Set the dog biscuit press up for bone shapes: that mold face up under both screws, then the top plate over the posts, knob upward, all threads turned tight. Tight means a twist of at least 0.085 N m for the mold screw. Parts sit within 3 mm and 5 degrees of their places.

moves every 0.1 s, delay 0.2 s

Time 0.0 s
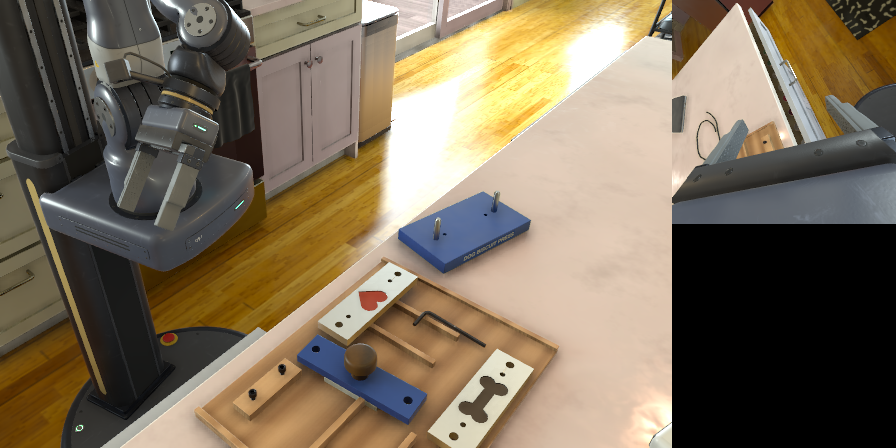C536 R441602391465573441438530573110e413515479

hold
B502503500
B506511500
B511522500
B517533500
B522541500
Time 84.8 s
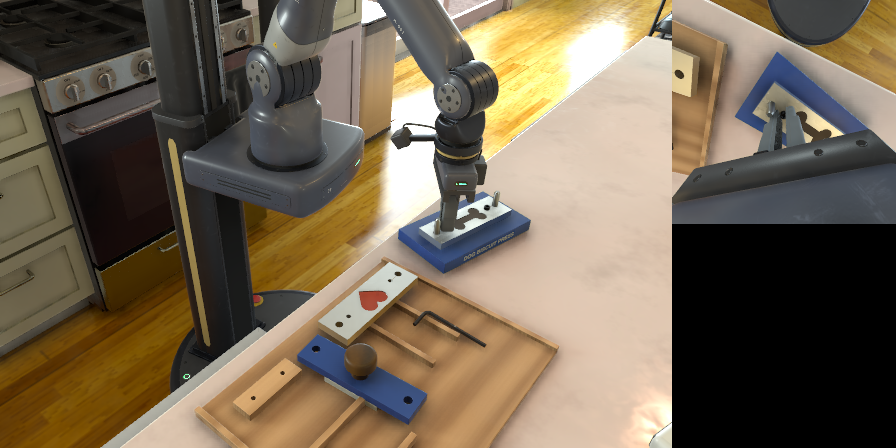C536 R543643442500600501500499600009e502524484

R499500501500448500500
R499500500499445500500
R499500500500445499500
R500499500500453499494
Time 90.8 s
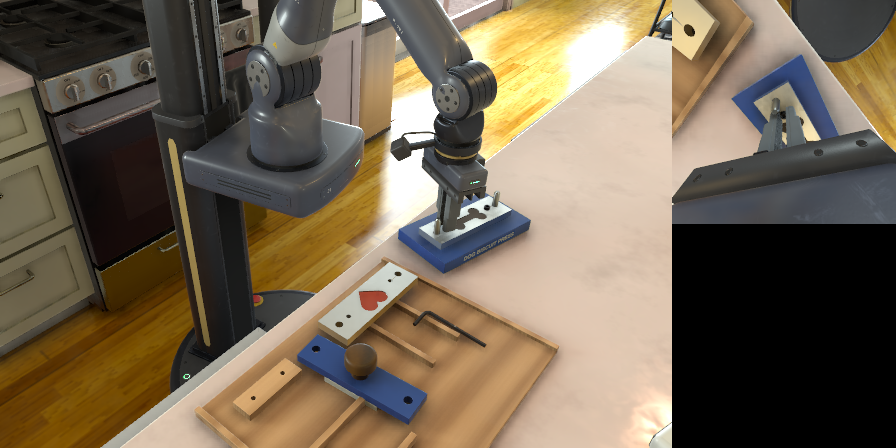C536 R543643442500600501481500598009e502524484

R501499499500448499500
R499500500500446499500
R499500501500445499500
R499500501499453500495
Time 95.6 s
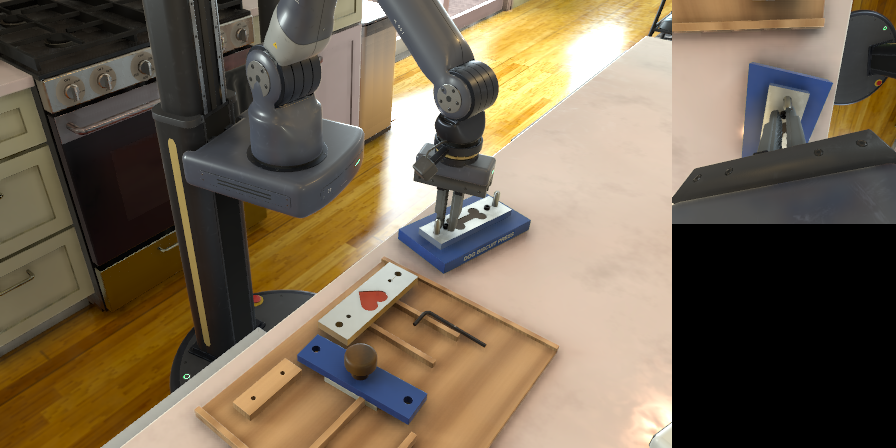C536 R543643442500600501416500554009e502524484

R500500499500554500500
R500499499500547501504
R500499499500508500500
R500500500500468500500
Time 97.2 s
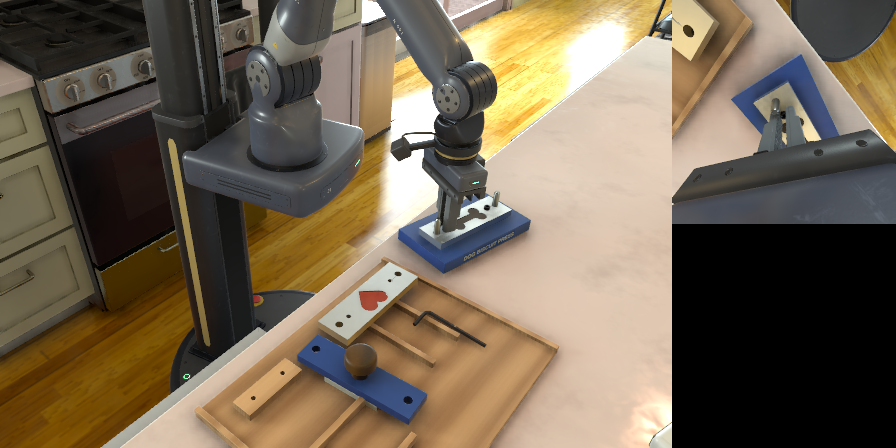C536 R543643442500600500481500598009e502524484

R500500501500449499500
R499500500500445499500
R499500500500446500500
R499500500499453500495
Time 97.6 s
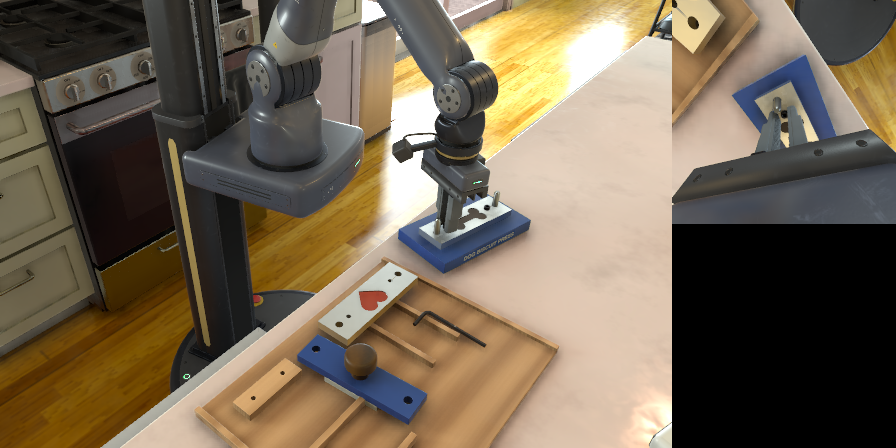C536 R543643442501600501440500580013e502524484

R500499500500491500500
R500499500500532500500
R500499500500551500497
R500499500500556500500
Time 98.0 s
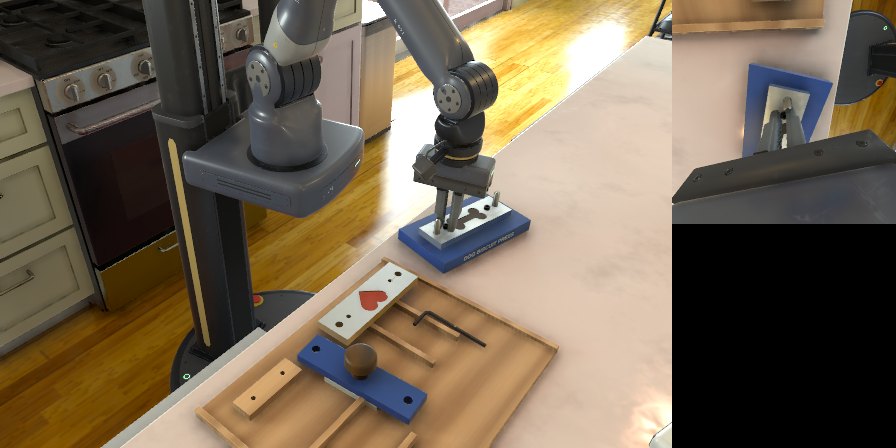C536 R543643442500600501416499554009e502524484

R501499500500555500500
R501499500500547500504
R501499500500510500500
R500499500500468500500
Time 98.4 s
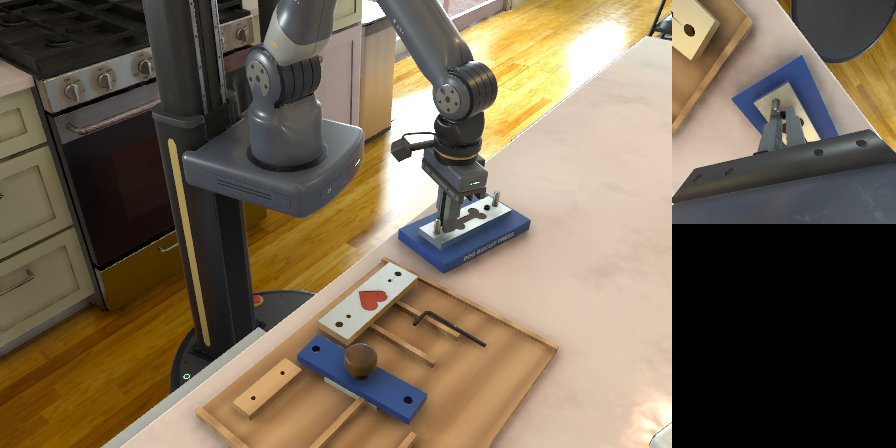C536 R543643442500600500480500598009e502524484

R499500500500449499500
R499500500500445499500
R499500500499446499500
R500500500499452500495
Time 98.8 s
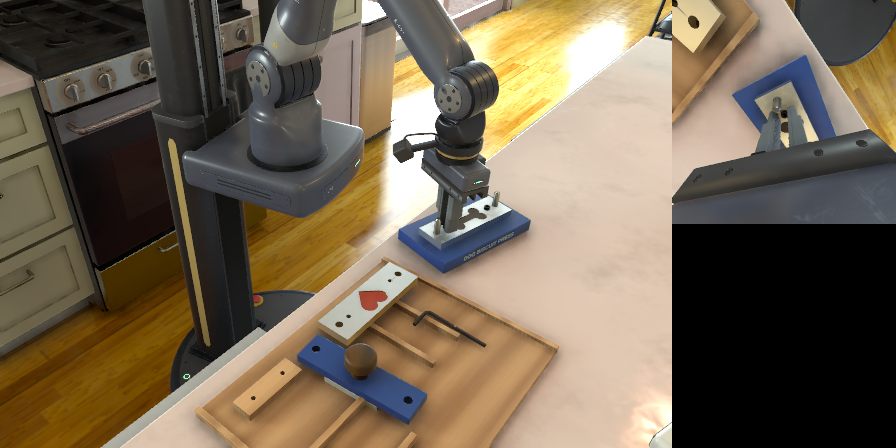C536 R543643442501600501440500580013e502524484

R500499500500492500500
R500499500500533500500
R500499500500551500497
R500499499500555500500
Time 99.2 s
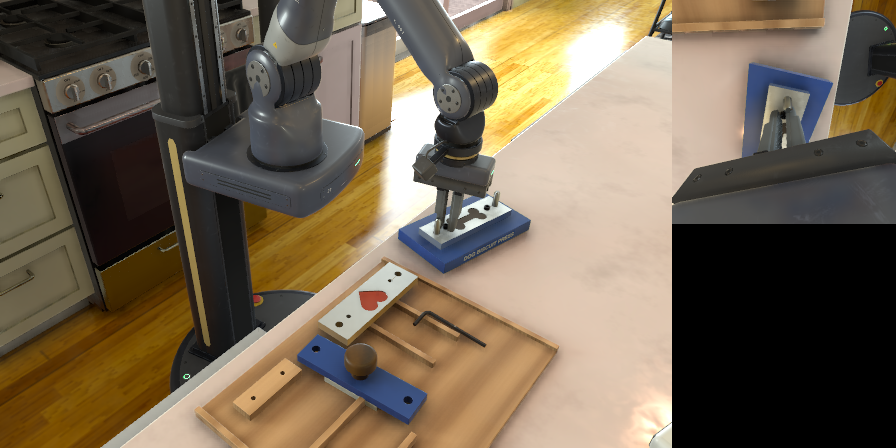C536 R543643442500600500416500554009e502524484

R500499499500555500500
R500499499500551500500
R500499499500531500500
R500499499500511500500
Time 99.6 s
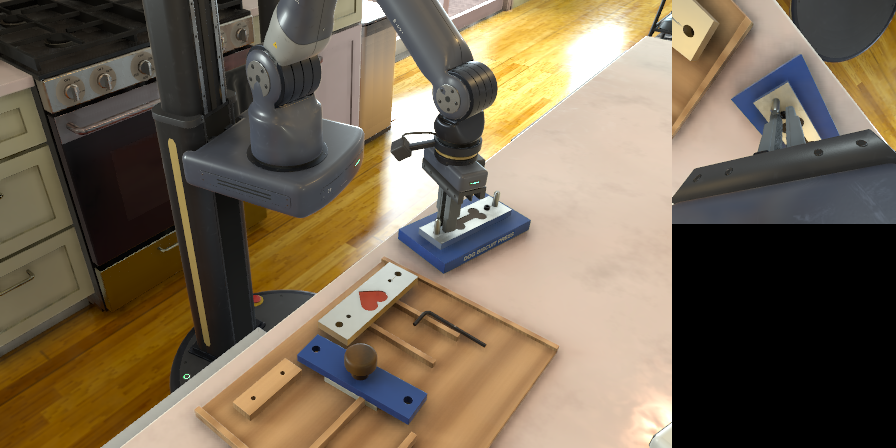C536 R543643442500600500482500598009e502524484

hold
hold
R500499499500476500505
R500499499500453499500
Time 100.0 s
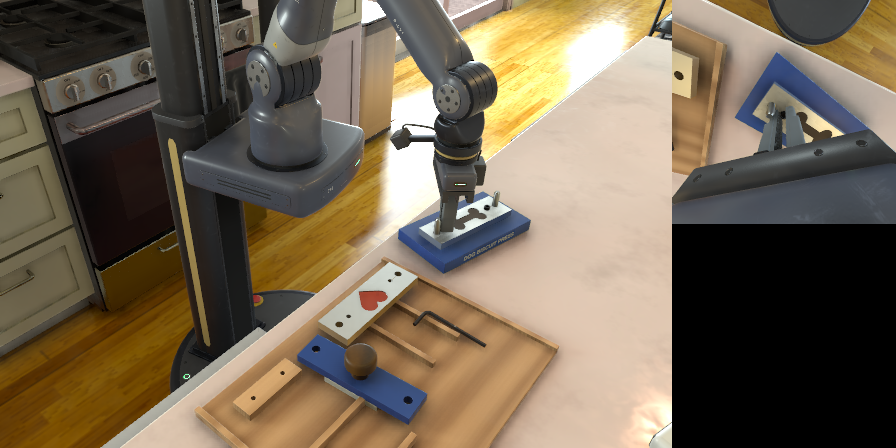C536 R543643442500600500501500600009e502524484

R500499499500445499500
R499500500500444499500
R500500501499445500500
R499500501499454500486
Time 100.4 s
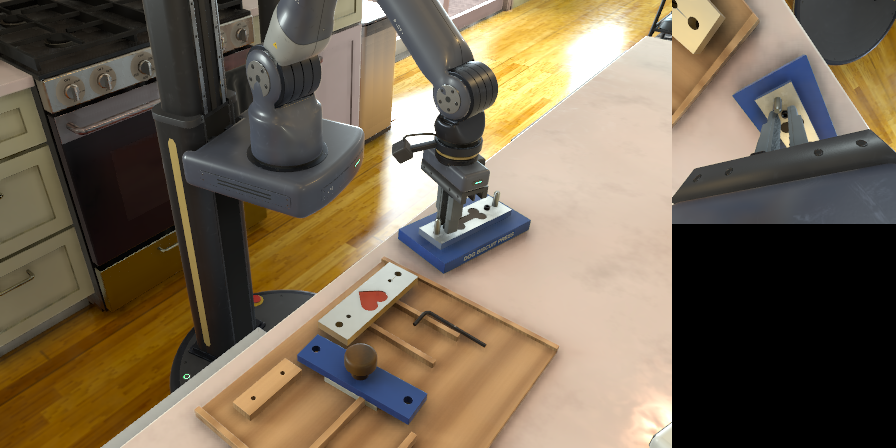C536 R543643441501600501439500580014e502524484

R499499500500492500500
R500499500500532500500
R500499499500551500500
R500499499500556500500
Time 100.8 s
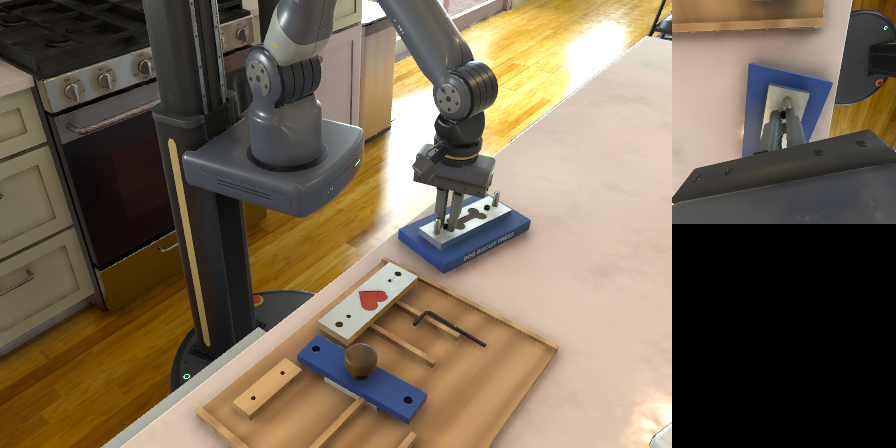C536 R543643442500600500415500553009e502524484

R500499499500556500500
R500499499500549500510
R500499499500510500506
R500500500500469500500
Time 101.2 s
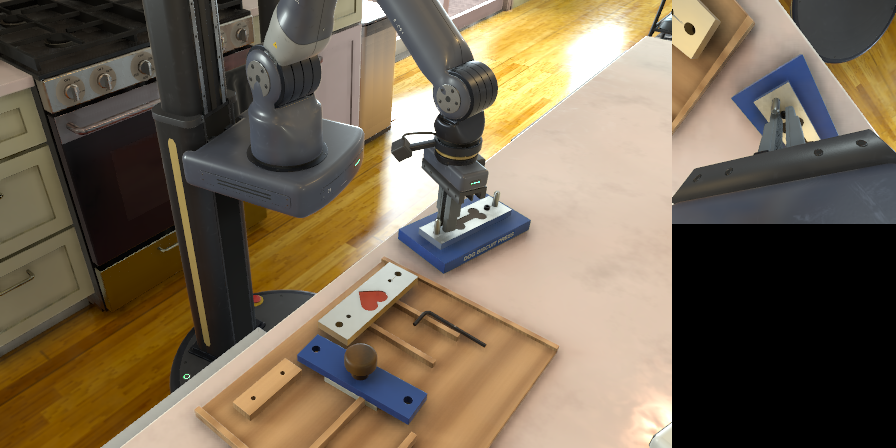C536 R543643442500600500480500598009e502524485

R500500500500449500500
R499500500500446499500
R499500500500446499500
R499500501499453499486
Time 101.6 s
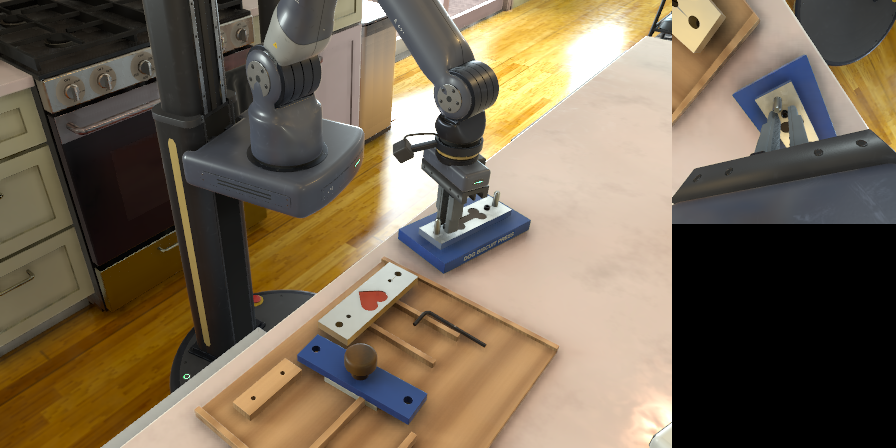C536 R543643441500600500439500579014e502524484

R500500501500492500500
R500499500500532500500
R500499500500551500500
R500500500500555500500
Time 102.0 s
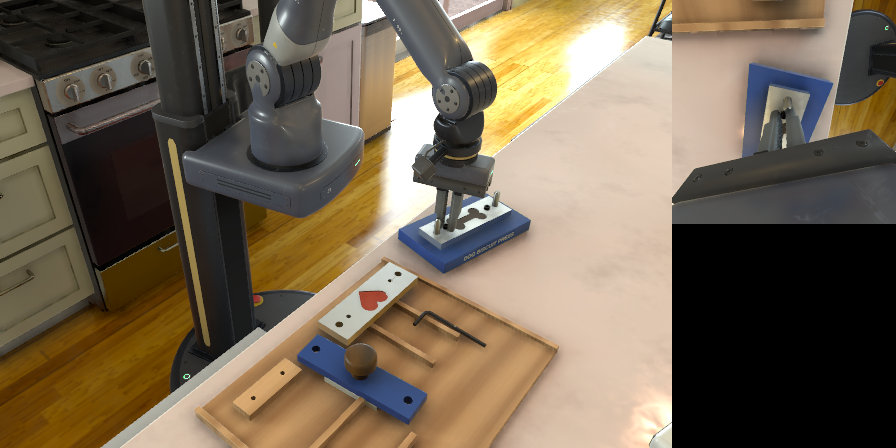C536 R543643442500600501416500554008e502524484

R501499500500556501500
R501499500500548501510
R501499499500509499506
R500500500500467499500
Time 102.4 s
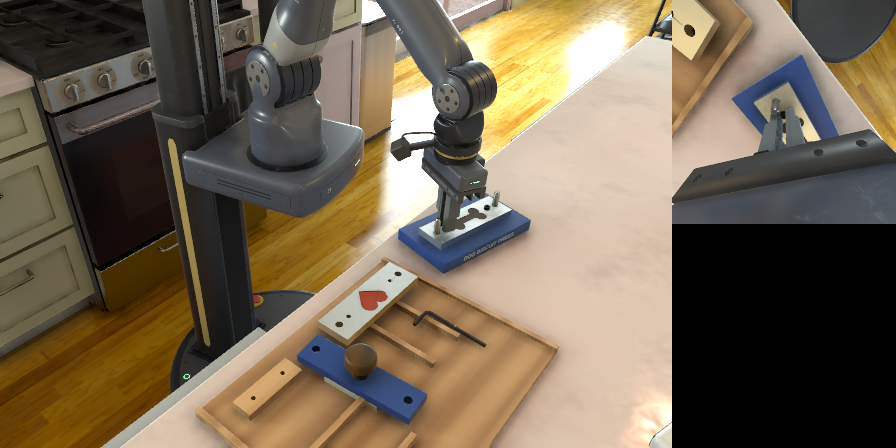C536 R543643442500600500482500598008e502524485

R499500500500448500500
R499500500500445500500
R499500500500446499500
R499500501500453499486
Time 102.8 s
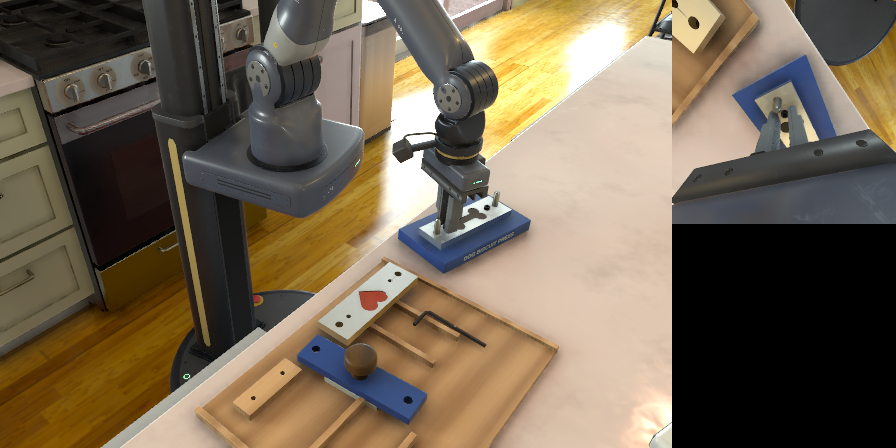C536 R543643442500600500440500580014e502524484

R499499500500492500500
R500499500500532500500
R500499500500551500500
R500499500500555500500
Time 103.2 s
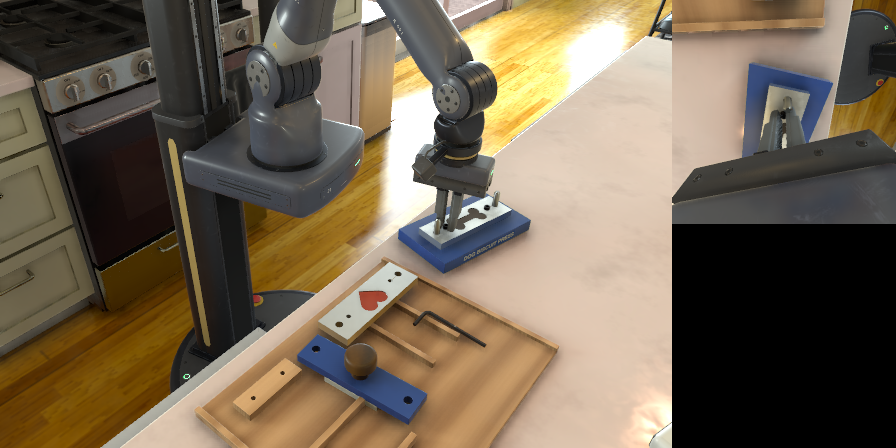C536 R543643442500600501416500554008e502524484

R500499499500556501500
R500499499500546501510
R501499499500507500506
R501500499500468499500
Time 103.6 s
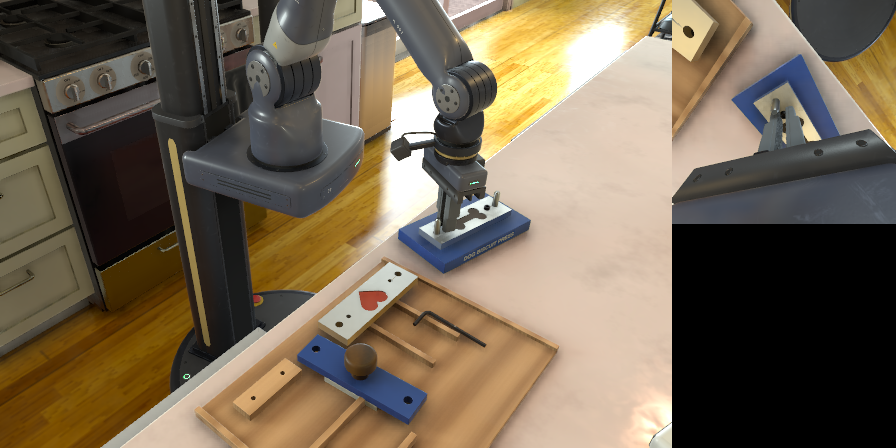C536 R543643442500600500482500598008e502524484

R499501501500450499500
R498500501500445499500
R499499500500445500500
R500499500500453500486
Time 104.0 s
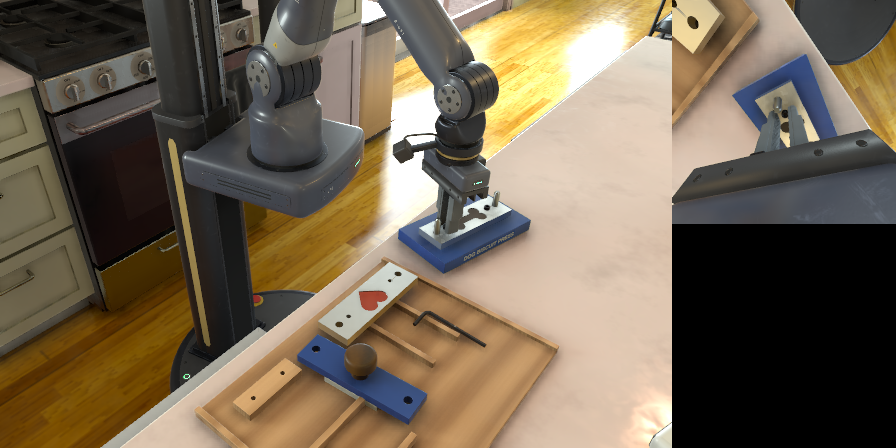C536 R543643442501600500440500580014e502524484

R500500500500492500500
R500500499499532500500
R500500499500551500500
R500500499500556500500
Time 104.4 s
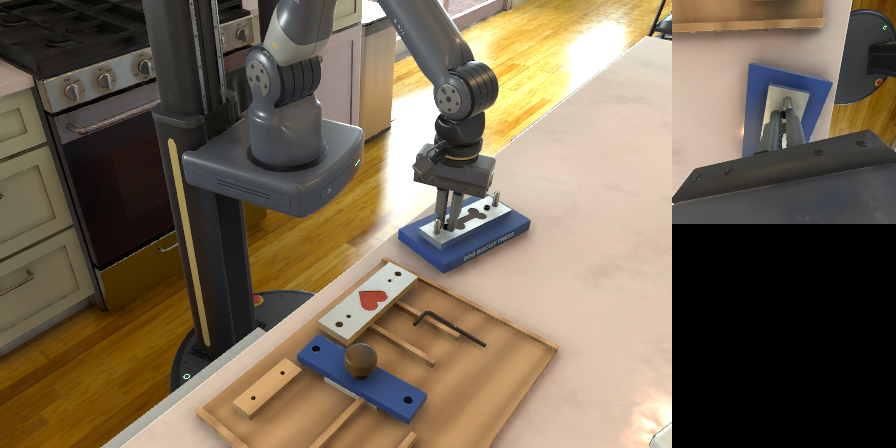C536 R543643442500600501416500554008e502524484

R500500499500557500500
R500500499500549500510
R500500499500510500506
R500500500500468500500
